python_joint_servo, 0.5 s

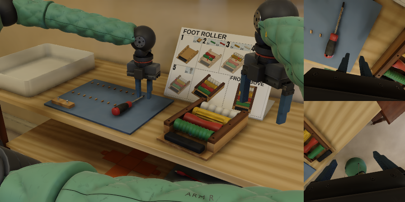R joints 133 78 -114 116 -75 102 -114, 603 -497 249, 1 0 -100, -48 -88 -1, 110. L joints 107 23 -106 96 104 -79 81, 777 -34 95, 1 0 -100, 18 -98 1, 30. Torso joints 464. Base. Camera -125 -674 611, 75 50 -44, 56 -83 0
right.servo_j([2.330, 1.359, -1.992, 2.026, -1.302, 1.781, -1.984])
right.gripper.move(0.110)
left.servo_j([1.861, 0.403, -1.843, 1.684, 1.808, -1.379, 1.406])
left.gripper.move(0.030)
torso.move(0.464)
base.move(0.000, 0.000, 0.000)

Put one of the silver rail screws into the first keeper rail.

right.servo_j([2.329, 1.360, -1.993, 2.024, -1.302, 1.781, -1.986])
left.servo_j([1.901, 0.612, -1.893, 1.868, 1.787, -1.369, 1.581])
